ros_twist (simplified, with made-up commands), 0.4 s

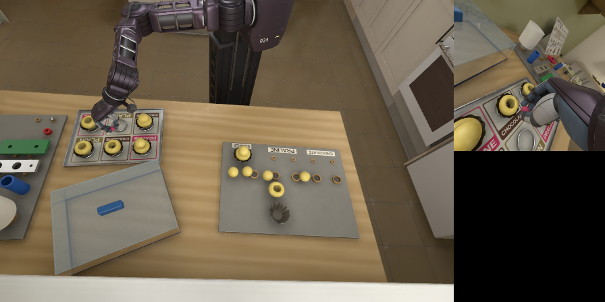R 216 -666 118, 0 1 -100, -4 -100 -1, 7, tips 13 28 105, 21 47 106, 5 48 106, -8 35 50, -18 34 45. Base. Camera 754 -566 770, -40 28 -87, 46 89 7

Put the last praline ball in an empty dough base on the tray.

twist: {linear: {x: -0.196, y: -0.126, z: -0.003}, angular: {x: 0.00, y: 0.01, z: -0.55}}
gripper: {position: 0.000}
thumb: {thumb_x: 0.000, thumb_y: 0.000, thumb_z: 0.000}
index: {index_x: 0.000, index_y: 0.000, index_z: 0.000}
middle: {middle_x: 0.000, middle_y: 0.000, middle_z: 0.000}
ring: {ring_x: 0.000, ring_y: 0.000, ring_z: 0.000}
little: {little_x: 0.000, little_y: 0.000, little_z: 0.000}
cmd_vel: {linear: {x: 0.000, y: 0.000}, angular: {z: 0.000}}
